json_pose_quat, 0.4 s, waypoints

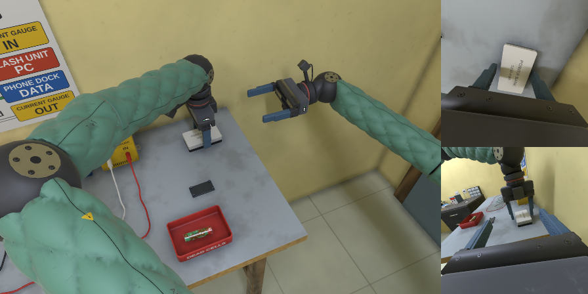R 879 356 97, -35 94 -1, 94 35 0, 100. L 838 515 27, 0 0 -100, 91 41 0, 72. Camera 173 411 728, 66 5 -75, 4 -100 -4
{"right": {"position": [0.879, 0.356, 0.097], "rotation": [0.579, -0.405, -0.582, -0.402], "gripper": 0.100}, "left": {"position": [0.838, 0.515, 0.027], "rotation": [0.001, -0.541, -0.841, -0.001], "gripper": 0.072}}

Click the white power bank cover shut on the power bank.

{"left": {"position": [0.806, 0.515, 0.103], "rotation": [0.001, -0.541, -0.841, 0.000], "gripper": 0.087}}
